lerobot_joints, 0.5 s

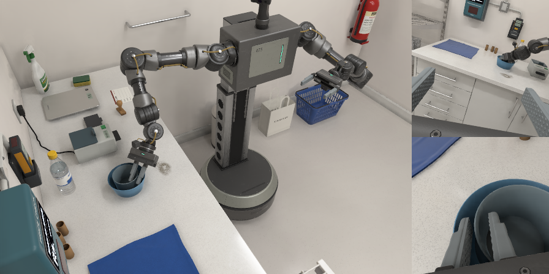R joints 52 105 -85 107 -17 -41 -58, 364 -789 64, 50 -64 -58, -74 -67 10, 22. L joints 48 38 -33 137 -45 -5 -91, 425 32 275, 19 -98 -7, -98 -20 4, 110. Torso joints 755. Camera 1234 -935 1066, -65 35 -68, 47 88 0
{"right_j1.pos": 51.8, "right_j2.pos": 105.3, "right_j3.pos": -85.3, "right_j4.pos": 106.9, "right_j5.pos": -17.1, "right_j6.pos": -40.8, "right_j7.pos": -58.2, "right_grip.pos": 20, "left_j1.pos": 48.2, "left_j2.pos": 38.4, "left_j3.pos": -32.7, "left_j4.pos": 137.0, "left_j5.pos": -44.9, "left_j6.pos": -4.9, "left_j7.pos": -90.7, "left_grip.pos": 100, "t1.pos": 754.5}

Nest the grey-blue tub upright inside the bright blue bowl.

{"right_j1.pos": 53.4, "right_j2.pos": 113.8, "right_j3.pos": -73.7, "right_j4.pos": 118.9, "right_j5.pos": -34.8, "right_j6.pos": -41.3, "right_j7.pos": -49.0, "right_grip.pos": 20, "left_j1.pos": 48.2, "left_j2.pos": 38.4, "left_j3.pos": -32.7, "left_j4.pos": 137.0, "left_j5.pos": -45.0, "left_j6.pos": -4.9, "left_j7.pos": -90.8, "left_grip.pos": 100, "t1.pos": 754.5}
